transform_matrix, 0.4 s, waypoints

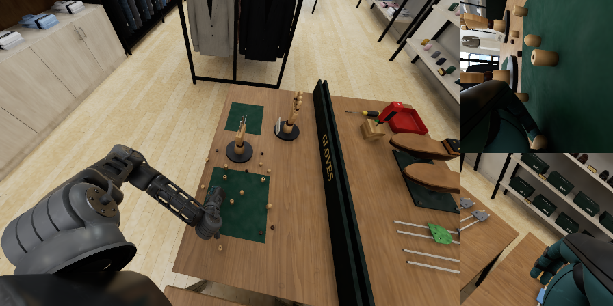R 422 -458 1123, 0 1 -100, 76 -65 0, 56, tips 15 11 124, 24 82 125, 6 82 125, -10 41 66. L 302 337 755, -10 70 -71, -99 -15 0, 4, tips 15 -33 124, 16 -61 125, 6 -44 69, -10 -40 61. Base. Head 53 56. Camera 203 57 1521, 34 45 -83, 80 -60 0
right matrix: 0.651 0.759 0.003 0.422 0.759 -0.651 0.011 -0.458 0.011 -0.005 -1.000 1.123; gripper: 0.056; thumb: 0.015 0.011 0.124; index: 0.024 0.082 0.125; middle: 0.006 0.082 0.125; ring: -0.010 0.041 0.066
left matrix: 0.109 -0.989 -0.102 0.302 -0.702 -0.150 0.697 0.337 -0.704 -0.004 -0.710 0.755; gripper: 0.004; thumb: 0.015 -0.033 0.124; index: 0.016 -0.061 0.125; middle: 0.006 -0.044 0.069; ring: -0.010 -0.040 0.061
base: 0.000 0.000 0.000
head: 0.926 0.979

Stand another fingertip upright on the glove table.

left matrix: 0.003 -0.996 -0.092 0.303 -0.789 -0.059 0.611 0.337 -0.614 0.071 -0.786 0.763; gripper: 0.000; thumb: 0.016 -0.044 0.121; index: 0.017 -0.051 0.122; middle: 0.006 -0.044 0.066; ring: -0.010 -0.041 0.058
base: 0.000 0.000 -0.001
